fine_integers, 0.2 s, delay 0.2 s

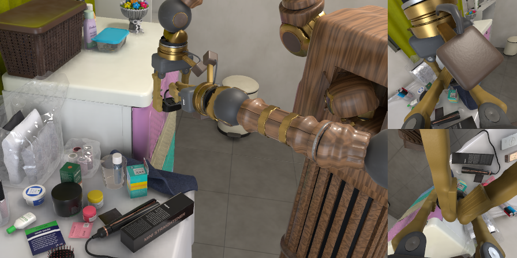R 400 -320 295, 1 0 -100, 100 -8 1, 52. L 402 -294 340, -9 -96 -26, -100 9 0, 0. Camera 915 388 759, -55 -65 -52, -79 61 7
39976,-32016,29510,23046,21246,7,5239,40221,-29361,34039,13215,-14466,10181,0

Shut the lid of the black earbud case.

39983,-32002,29524,23053,21248,12,4000,39982,-31881,31700,13254,-14438,10224,7
